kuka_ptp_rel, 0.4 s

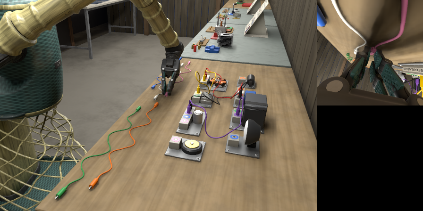R joints 123 -8 37 92 -60 -96 -16, 685 -22 31, -9 -82 -57, 99 -11 0, 12. Torso joints 489. Base. Camera 755 -1140 501, -8 89 -44, 100 10 0

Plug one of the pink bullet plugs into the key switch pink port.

PTP_REL {A1 2.65, A2 1.31, A3 0.25, A4 1.59, A5 1.00, A6 0.68, A7 1.19}
GRIP(0.0)
